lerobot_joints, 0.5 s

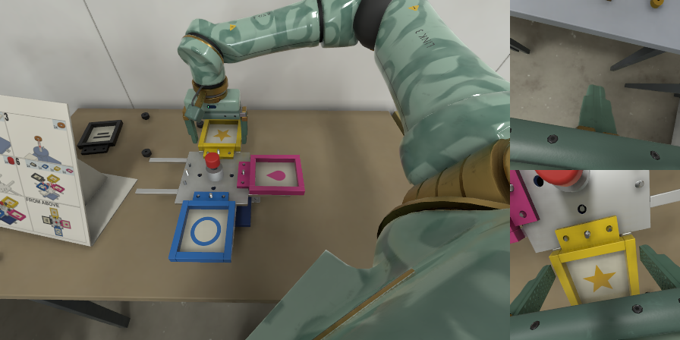R joints 115 49 -114 98 -110 92 -117, 521 -282 117, 1 -2 -100, 69 72 -1, 110. L joints -28 68 54 131 106 -126 -73, 358 518 170, 30 30 -90, 71 -71 0, 0. Torso joints 281. Base. Head -43 49. Camera 146 -53 493, 48 -45 -76, -68 -73 0
{"right_j1.pos": 115.0, "right_j2.pos": 48.9, "right_j3.pos": -113.9, "right_j4.pos": 97.7, "right_j5.pos": -110.3, "right_j6.pos": 91.8, "right_j7.pos": -117.4, "right_grip.pos": 100, "left_j1.pos": -27.9, "left_j2.pos": 68.3, "left_j3.pos": 53.6, "left_j4.pos": 131.0, "left_j5.pos": 106.1, "left_j6.pos": -125.8, "left_j7.pos": -72.9, "left_grip.pos": 0, "t1.pos": 281.4, "forward.pos": 0.0, "left.pos": 0.0, "turn_left.pos": 0.0, "pan.pos": -42.9, "tilt.pos": 49.1}

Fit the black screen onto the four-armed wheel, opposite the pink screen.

{"right_j1.pos": 124.5, "right_j2.pos": 47.6, "right_j3.pos": -114.1, "right_j4.pos": 90.5, "right_j5.pos": -106.6, "right_j6.pos": 102.3, "right_j7.pos": -133.2, "right_grip.pos": 100, "left_j1.pos": -27.9, "left_j2.pos": 68.3, "left_j3.pos": 53.7, "left_j4.pos": 131.0, "left_j5.pos": 106.1, "left_j6.pos": -125.8, "left_j7.pos": -72.9, "left_grip.pos": 0, "t1.pos": 281.5, "forward.pos": -0.1, "left.pos": 0.1, "turn_left.pos": 0.0, "pan.pos": -42.8, "tilt.pos": 49.1}
